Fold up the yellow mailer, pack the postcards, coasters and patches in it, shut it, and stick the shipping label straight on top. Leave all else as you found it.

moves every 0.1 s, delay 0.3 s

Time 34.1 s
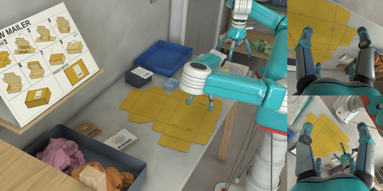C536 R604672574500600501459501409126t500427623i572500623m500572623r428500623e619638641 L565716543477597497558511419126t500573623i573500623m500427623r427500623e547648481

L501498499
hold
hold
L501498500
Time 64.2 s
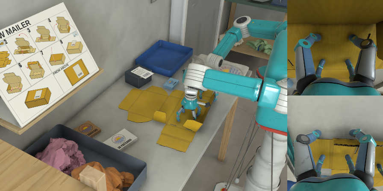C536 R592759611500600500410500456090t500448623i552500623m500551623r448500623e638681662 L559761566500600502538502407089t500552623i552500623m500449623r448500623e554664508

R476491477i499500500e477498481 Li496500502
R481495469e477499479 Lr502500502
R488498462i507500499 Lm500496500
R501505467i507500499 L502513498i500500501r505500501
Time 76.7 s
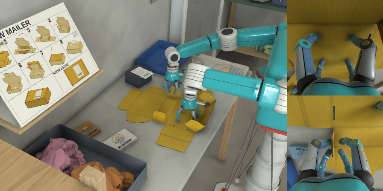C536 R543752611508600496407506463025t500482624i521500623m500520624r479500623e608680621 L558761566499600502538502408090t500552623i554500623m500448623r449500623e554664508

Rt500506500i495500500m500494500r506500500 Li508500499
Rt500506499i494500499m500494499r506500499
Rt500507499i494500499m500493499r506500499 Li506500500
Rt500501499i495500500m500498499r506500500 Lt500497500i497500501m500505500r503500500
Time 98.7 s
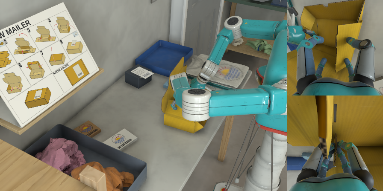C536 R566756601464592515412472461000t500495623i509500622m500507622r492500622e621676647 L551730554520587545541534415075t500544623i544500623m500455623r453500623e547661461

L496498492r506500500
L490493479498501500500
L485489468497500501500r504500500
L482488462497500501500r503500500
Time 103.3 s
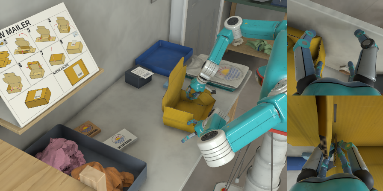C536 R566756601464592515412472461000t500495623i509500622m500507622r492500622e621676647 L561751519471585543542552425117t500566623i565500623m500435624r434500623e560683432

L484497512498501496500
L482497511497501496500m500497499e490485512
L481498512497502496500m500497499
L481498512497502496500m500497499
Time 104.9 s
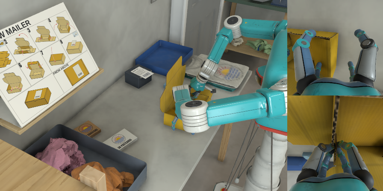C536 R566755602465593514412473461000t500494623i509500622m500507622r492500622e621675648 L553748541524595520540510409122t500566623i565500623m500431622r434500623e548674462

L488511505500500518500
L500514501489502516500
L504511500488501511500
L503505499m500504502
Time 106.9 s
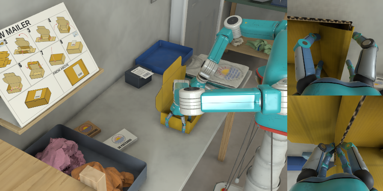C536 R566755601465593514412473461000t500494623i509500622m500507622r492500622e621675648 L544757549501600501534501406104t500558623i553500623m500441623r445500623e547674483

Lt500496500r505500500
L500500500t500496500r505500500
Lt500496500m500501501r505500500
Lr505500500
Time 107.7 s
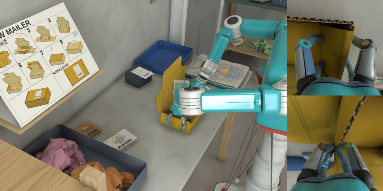C536 R566755601465593514412473461000t500494623i509500622m500507622r492500622e621675648 L544757549501600500534500406094t500550623i550500623m500442623r456500623e548674483

Lt500497500r505500500
Lt500496500r505500500
Lt500496500r505500500
Lt500495500r505500500
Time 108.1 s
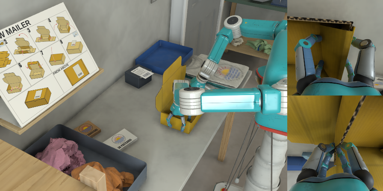C536 R566755601465593514412473461000t500494623i509500622m500507622r492500622e621675648 L544757549501600500534500406091t500547623i550500623m500442623r462500623e548674483

L501500500t500495500r505500500
Lt500495500r505500500
Lt500495500r505500500
Lt500495500m500501500r505500500
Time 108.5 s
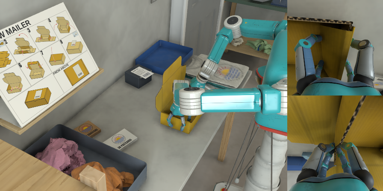C536 R566755601465593514412473461000t500494623i509500622m500507622r492500622e621675648 L544757549501600500534500406085t500541623i550500623m500442623r468500623e548674483

Lt500495500r500500499
Lt500495500r500500499
L501500500t500494499
Lt500493498i488500500m500513501r512500497
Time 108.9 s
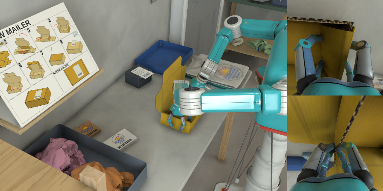C536 R566755601465593514412473461000t500494623i509500622m500507622r492500622e621675648 L544758549501600500534500406079t500535623i550500623m500442623r471500624e548674483

L500500500t500483494i471500495m500531498r527500489
Lt500474488i459500487m500545491r537500479
Lt500478489i466500488m500536491r532500480
Lt500489494i478500492m500522493r526500483
Li483500494m500515496r522500485
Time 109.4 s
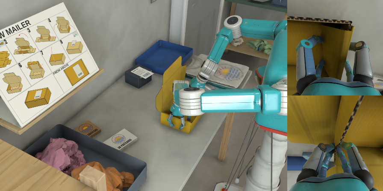C536 R566755601465593514412473461000t500494623i509500622m500507622r492500622e621675648 L544758548501600500534500406062t500528622i541500623m500452624r477500622e548674483

L502498503t500487496i480500491m500515493r527500484
hold
hold
Lr524500482
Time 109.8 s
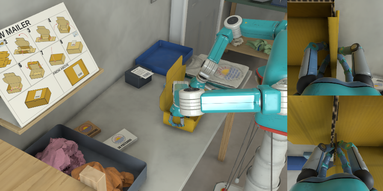C536 R566755602465593515411473462000t500494623i509500622m500507622r492500622e622675648 L544758548501600500535499406018t500511614i520500617m500480618r490500617e548675483

Lt500490494r524500481
Li482500489
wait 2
L502498503t500493495i485500492m500509495r522500484
L502499503t500496497i490500495m500503498r517500488
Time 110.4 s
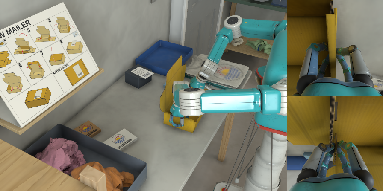C536 R566755602465593515411473462000t500494623i509500622m500507622r492500622e621675648 L544759548501600499535499406012t500507617i518500618m500482618r493500619e548675483

L502500503t500499499i494500497m500499500r514500491
L502502503t500500501i497500499m500496501r511500494
Lt500501501i499500499m500495501r509500495
L502503504t500502501i501500500m500494501r507500496
Lt500502501m500494502r506500498
Li501500501m500495502r505500498
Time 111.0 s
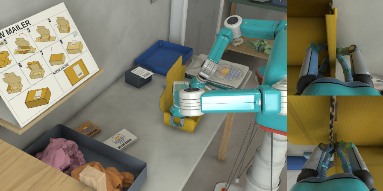C536 R566755602465593515411473462000t500494623i509500622m500507622r492500622e621675648 L544759548501600499535499406015t500508617i519500619m500480619r493500618e548675483

Lt500502501i502500501m500496501
hold
hold
L503501503t500501501m500499500r505500498
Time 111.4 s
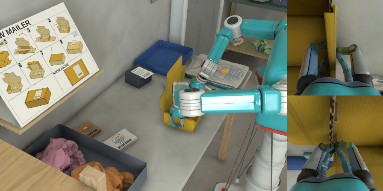C536 R566755602465593515411473462000t500494623i509500622m500507622r492500622e621675648 L544760548501600499535499406023t500510618i520500619m500473621r492500619e548675483

L503503503i501500501
L503503503m500499500
Lr505500498
hold
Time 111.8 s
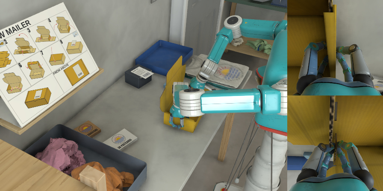C536 R566755602465593515411473462000t500494623i509500622m500507622r492500622e621675648 L544760548501600499535499406027t500512619i522500620m500471621r492500619e548676483

R501499500500500500500 L501499500500500500500
Rr531500473
R500499499 Lt500495499i495500498m500504499r509500497
hold
Lm500504499
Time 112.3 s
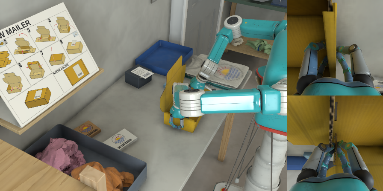C536 R566755602465593516411473462000t500494623i509500622m500507622r492500622e621675648 L544761548501600499535499406028t500512620i523500620m500470621r492500619e548676483

Lt500498500i496500499m500501500r506500497
Lt500503502i504500502m500492502r499500501
L502499503501501500500
L503500504
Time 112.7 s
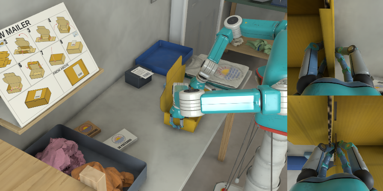C536 R566755603466593516411473463000t500494623i509500622m500507622r492500622e621675648 L544761548501600499535499406022t500509620i522500620m500474620r495500619e548676483

L503502503t500499499i498500499m500502500r504500498
L502502502t500495497i492500497m500509498r510500495
hold
hold
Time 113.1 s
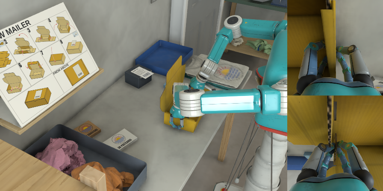C536 R566755603466593516411473463000t500494623i509500622m500507622r492500622e621675648 L544761548500600500534500406032t500512621i525500622m500467622r492500621e548676484

Lm500502500
hold
L503501502t500493496i489500495m500508497r515500490
L502504502t500487491i479500488m500519491r524500481
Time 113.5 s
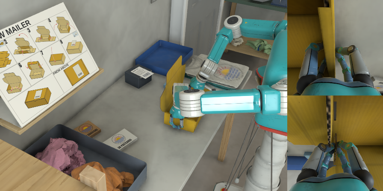C536 R566755603466593516411473463000t500494623i509500622m500507622r492500622e622675648 L544761548500600500534500406020t500509619i521500620m500475620r494500620e548677484

L502507502t500485490i477500487m500520490r526500479
L503508502t500487491m500515493
L502508502i479500489m500513494
L502509501m500514494
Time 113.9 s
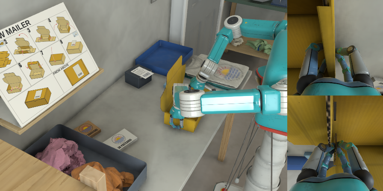C536 R566755603466593516411473463000t500494623i509500622m500507622r492500622e622675648 L544762548500600500535500406012t500506618i519500619m500480618r495500619e548677484

L502510501
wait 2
Rt500514491i482500488m501481487r519500487 L502511501
Rt500501499i498500499m500498499r502500499
Rt500499500i501500500m500501500r499500500
Rt500498500i502500500m500502500r497500500
Rt500497500i503500500m500503500r497500500
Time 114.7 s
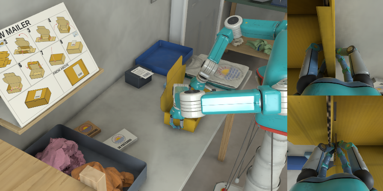C536 R566755603466593516411473463000t500494623i509500622m500507622r492500622e622675648 L544762548500600500534500406011t500506618i518500618m500482618r495500619e548678484

Rt500492500i507500500m500507500r493500500
Rt500483499i517500500m500516500r483500500
Rt500479499i526500500m500522500r472500499
Rt500476500i528500500m500526500r472500500
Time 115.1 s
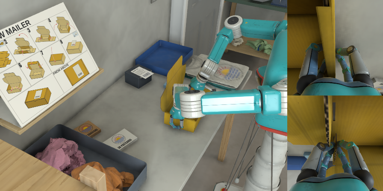C536 R566755602465593516411473462005t500491624i511500623m500510623r490500623e621675648 L544762548500600501534500406011t500506618i518500618m500482617r495500619e548678484

Rt500479500i521500500m500522500r479500500
Ri511500500m500515500
Ri504500500r495500500
hold
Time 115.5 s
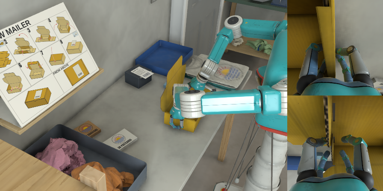C536 R566755602465593515411473462047t500469623i534500623m500530623r466500623e621675648 L544762548500600501534500406011t500506618i518500618m500482617r495500619e548678484

hold
R500495501499500499500
R501485501497501496500
R503473503494501491500
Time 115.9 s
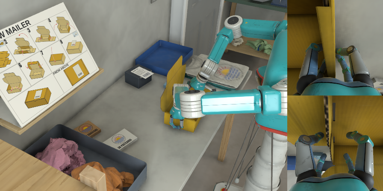C536 R566755602465593515411473462075t500455623i544500623m500544623r455500623e621675648 L544762548500600501534500406011t500506618i518500618m500482617r495500619e548678484

R506463507492501487500
R513466515490502486500
R524481527489501488500
R532496536489499489500 L502512501
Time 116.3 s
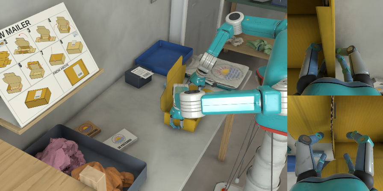C536 R567748603472595512409478464076t500455623i544500623m500545623r455500623e622671650 L544762548500600501534501406011t500506618i518500618m500482617r495500619e548678484

R534505538490498490500
R530513534491495492500e534503522
R526524528493491496500e527508515
R522532524495489498500
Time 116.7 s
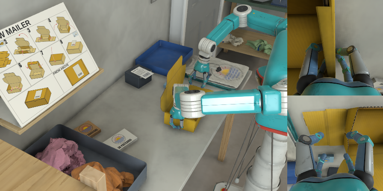C536 R579740615493600495406491467076t500455623i544500623m500545623r455500623e633665661 L544762548500600501534500406011t500506618i518500618m500482617r495500619e548678484

R519534519496490499500
R513530514497493499500
R505524507
R500518502500499500500
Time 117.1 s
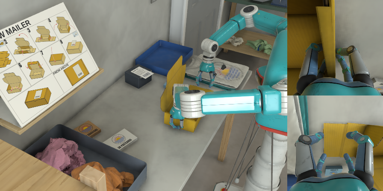C536 R590749626500599485410494457076t500455623i544500623m500545623r455500623e646668669 L544762548500600501534501406011t500506618i518500618m500482617r495500619e548678484

R499513500
R500508500
hold
hold
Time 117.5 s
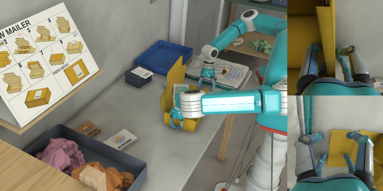C536 R593761629502598483413493451076t500455623i544500623m500545623r455500623e648675669 L544762548500600501534501406011t500506618i518500618m500482617r495500619e548678484

R499502497r499500502
R497501494
R495501491r499500502
R495501490
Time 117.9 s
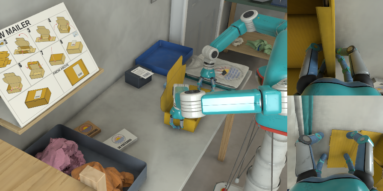C536 R593761629501599484413493451076t500455623i544500623m500545623r456500622e648675669 L544762548500600501535501406011t500506618i518500618m500482617r495500619e548678484

R495502490
R494502490
R494502491r503500501
Rr506500501
